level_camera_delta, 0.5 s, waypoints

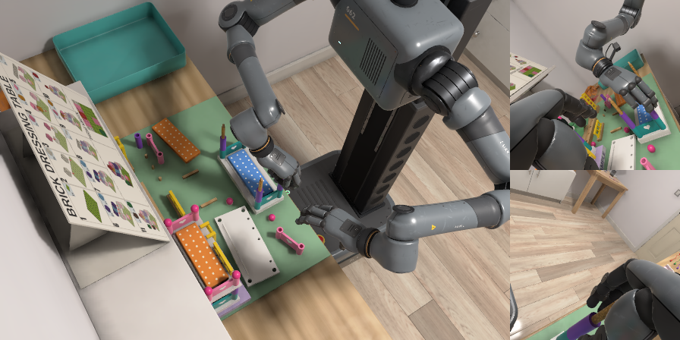R 153 1282 722, 3 100 0, 89 -3 -46, 34, tips 17 22 124, 26 72 125, 6 72 125, -13 40 67. L 240 1167 522, -27 94 21, 74 35 -58, 96, tips 17 13 122, 29 -106 123, 6 -107 125, -18 -107 121. Base. Camera 1415, 5 86 50, 100 -6 0

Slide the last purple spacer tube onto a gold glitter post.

R495426502500504500499t500500500i500500500m500500500r500500500 L500500500
